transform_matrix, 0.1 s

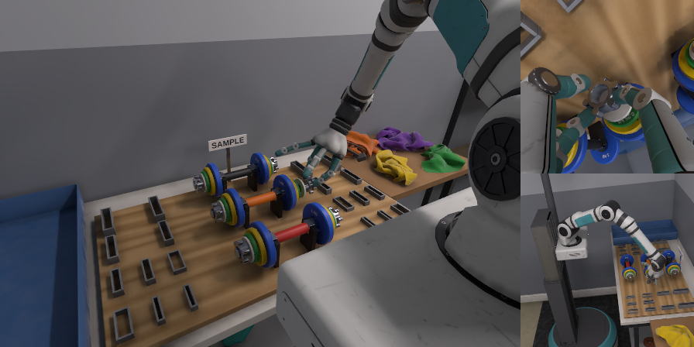R 594 -166 113, -1 53 -85, 0 85 53, 158, tips 0 -43 147, 22 -5 150, 69 95 129, -69 94 129, -22 -6 150. Base. Camera -9 324 561, 76 -41 -50, -46 -89 1
matrix: -1.000 -0.002 -0.008 0.594 -0.006 0.851 0.526 -0.166 0.006 0.526 -0.851 0.113; gripper: 0.158; thumb: 0.000 -0.043 0.147; index: 0.022 -0.005 0.150; middle: 0.069 0.095 0.129; ring: -0.069 0.094 0.129; little: -0.022 -0.006 0.150
base: 0.000 0.000 0.000

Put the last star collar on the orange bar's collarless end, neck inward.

matrix: -1.000 -0.002 -0.005 0.594 -0.005 0.851 0.526 -0.166 0.003 0.526 -0.851 0.114; index: 0.009 -0.003 0.144; ring: -0.069 0.095 0.129; little: -0.010 -0.004 0.145
